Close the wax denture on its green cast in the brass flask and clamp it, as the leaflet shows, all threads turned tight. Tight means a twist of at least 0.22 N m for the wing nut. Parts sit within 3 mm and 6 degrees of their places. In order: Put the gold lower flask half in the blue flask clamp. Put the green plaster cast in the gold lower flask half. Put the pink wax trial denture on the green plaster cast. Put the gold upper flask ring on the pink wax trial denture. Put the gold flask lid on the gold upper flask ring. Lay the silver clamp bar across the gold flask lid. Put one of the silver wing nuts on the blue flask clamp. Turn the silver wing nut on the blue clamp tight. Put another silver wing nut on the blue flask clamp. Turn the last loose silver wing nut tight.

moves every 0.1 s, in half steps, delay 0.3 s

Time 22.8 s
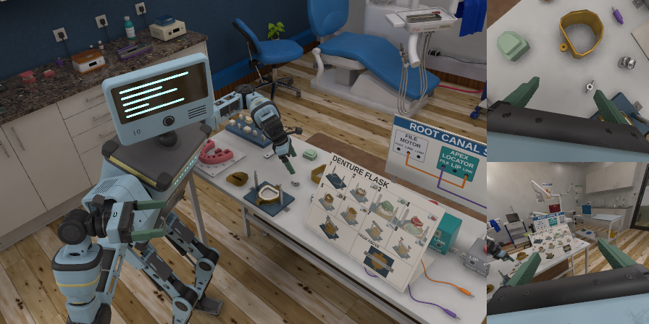C537 R434672427599506512513487402110e369743402 L530762585538592497487502401105e483714658

L524500536501466490500
L523500534502466491500
L521500536504464490500
L523498534504464490500e508498494
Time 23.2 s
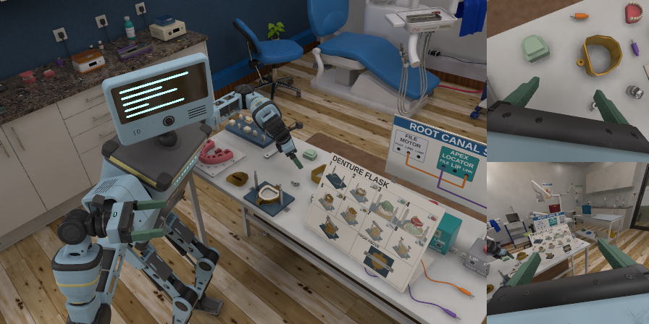C537 R434672427599506512513487402110e369743402 L536761592544589508514502401105e483715659

L523498534505466491500e511496491
L521498536507466493500
L521500536507466493500
L521498536505466491500
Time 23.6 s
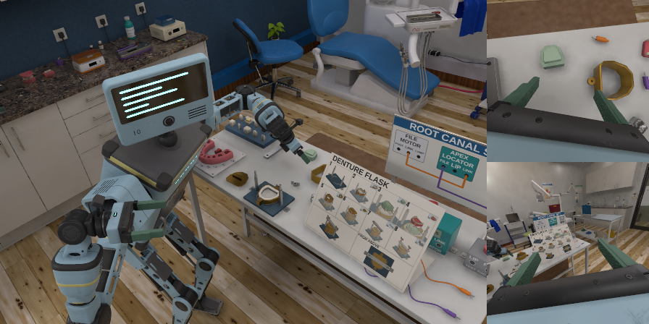C537 R434672427599506512513487402110e369743402 L541761600546586522540502408105e483715658

L520498535505464491500
L520498535505464491500
L518498533507466493500
L517498532505470494500
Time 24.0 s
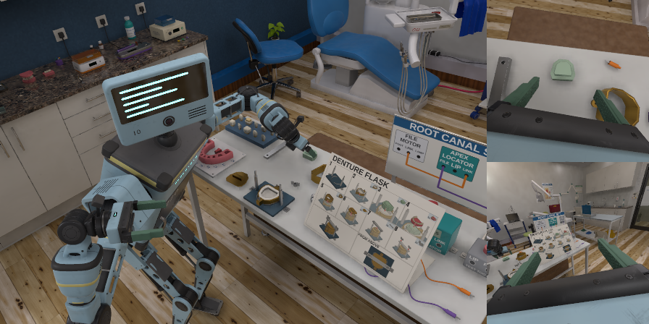C537 R434672427599506512513487402110e369743402 L545761608544582537563502422105e486715656

L514500526504474493500
L511500521503480494500
L506500511503488497500
hold
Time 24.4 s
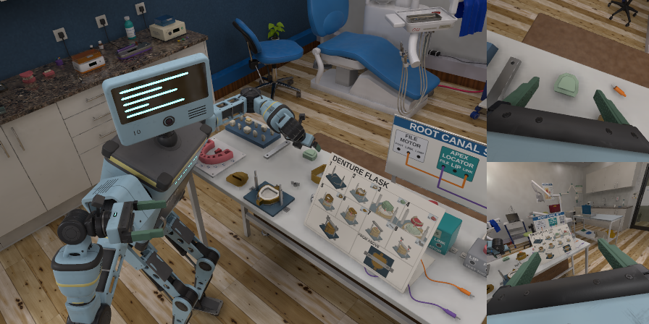C537 R434672427599506512513487402110e369743402 L550760615537578550580501440105e489717653

L501500501
L501500501500500500500
hold
hold
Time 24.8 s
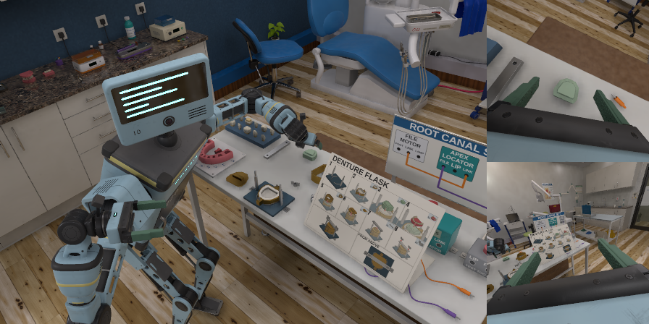C537 R434672427599506512513487402110e369743402 L551760617534577554584500446105e490717652

L500522500500496500474
L503542500500492500500
L503550500500492500500
L501546499e505506494
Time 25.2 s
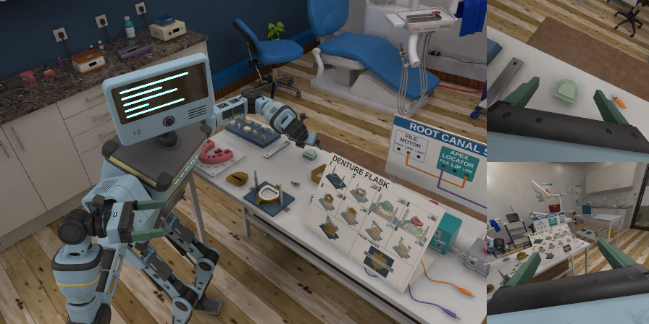C537 R434672427599506512513487402110e369743402 L551761617534577554585500447105e490717652

L500536500e503502497
L500524500e501504499
L500514500500500500500e501508496
Le499502501
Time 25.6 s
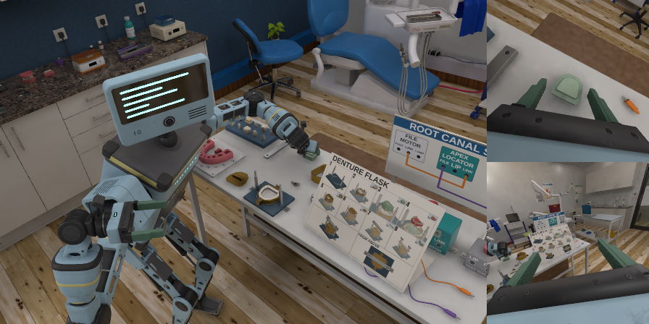C537 R434672427599506512513487402110e369743402 L551771617531577556587500451079e491720650

hold
hold
hold
hold
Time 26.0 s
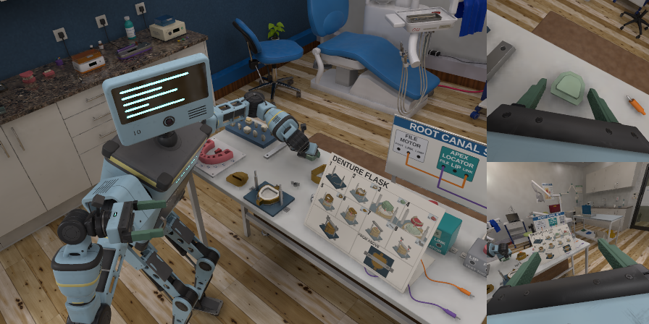C537 R434672427599506512513487402110e369743402 L551774617531577556587500451079e492720649

L500500500500500500460
L500500500500500500460
L500500500500500500460
L500500500500500500460
L500500500500500500460
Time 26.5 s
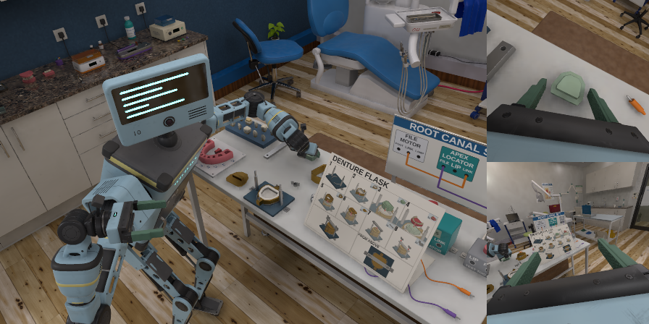C537 R434672427599506512513487402110e369743402 L551774617532577556587500451074e492720650

L500500500500500500468
hold
hold
hold
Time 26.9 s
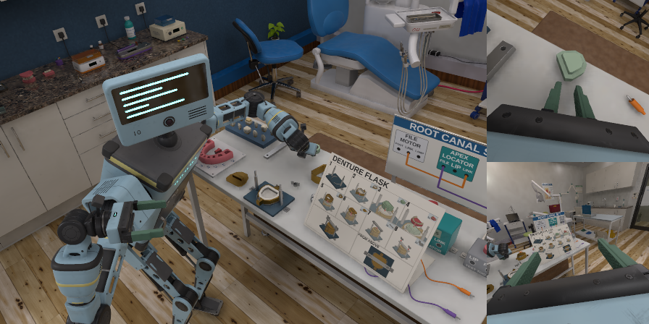C537 R434672427599506512513487402110e369743402 L551774617532577556587500451018e492720650

hold
L502468504496496502540
L503442508489490503540
L506448514479484505540
L508472518472480507540
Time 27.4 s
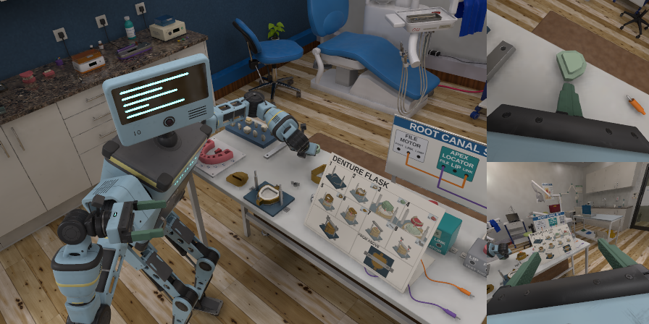C537 R434672427599506512513487402110e369743402 L551774617532577556587500451000e492720650

L509488519469478507538
L511496518469478507500
L511500518471478508500
L511502518471478508500
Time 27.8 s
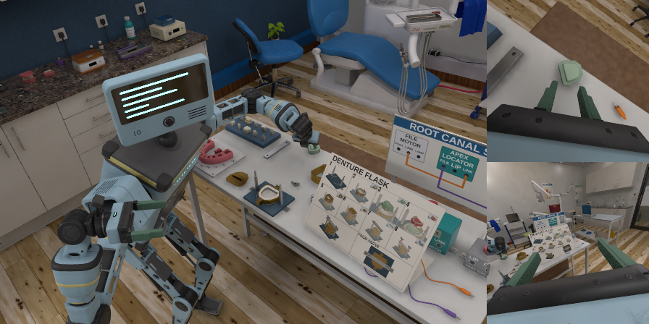C537 R434672427599506512513487402110e369743402 L552764620523585547592497461047e490717652

L511504518469478507500
L509504517471478506500
L509502517472478507500
L509500517472480507500
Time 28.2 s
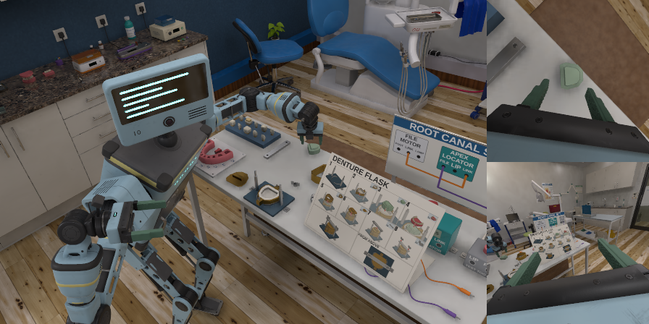C537 R434672427599506512513487402110e369743402 L555763624511595530597496478070e488716654

L509500514476484505500
L507500510483486504500
L504500504490492502500
hold
